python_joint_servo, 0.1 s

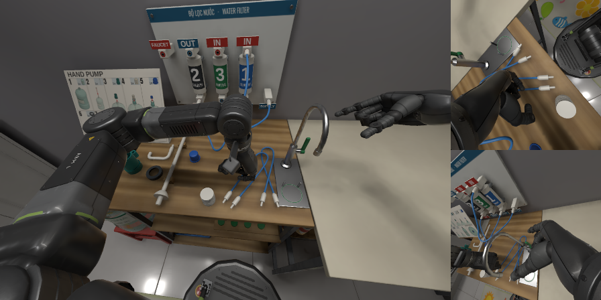R joints -38 121 52 102 -33 41 -145, 525 -158 245, -28 81 -52, 95 15 -28, 72, tips 15 -12 123, 15 106 124, 6 44 74, -10 40 66, -21 39 60. L joints 93 33 -79 115 86 -94 0, 412 105 69, -6 52 -85, -15 84 53, 20, tips 17 -22 106, 17 -71 108, 6 -44 74, -10 -40 66, -21 -39 60. Torso joints 181. Base. Head 18 39. Camera 176 25 480, 61 24 -75, 30 -95 -6
right.servo_j([-0.671, 2.112, 0.907, 1.775, -0.572, 0.719, -2.535])
right.gripper.move(0.072)
right.move_thumb(0.015, -0.012, 0.123)
right.move_index(0.015, 0.106, 0.124)
right.move_middle(0.006, 0.044, 0.074)
right.move_ring(-0.010, 0.040, 0.066)
right.move_little(-0.021, 0.039, 0.060)
left.servo_j([1.631, 0.580, -1.374, 2.011, 1.508, -1.638, 0.008])
left.gripper.move(0.020)
left.move_thumb(0.017, -0.022, 0.106)
left.move_index(0.017, -0.071, 0.108)
left.move_middle(0.006, -0.044, 0.074)
left.move_ring(-0.010, -0.040, 0.066)
left.move_little(-0.021, -0.039, 0.060)
torso.move(0.181)
base.move(0.000, 0.000, 0.000)
head.move(0.312, 0.681)

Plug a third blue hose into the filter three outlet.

right.move_index(0.016, 0.106, 0.124)
right.move_middle(0.006, 0.043, 0.074)
right.move_little(-0.022, 0.039, 0.060)
left.servo_j([1.609, 0.525, -1.359, 1.929, 1.652, -1.682, -0.257])
left.gripper.move(0.021)
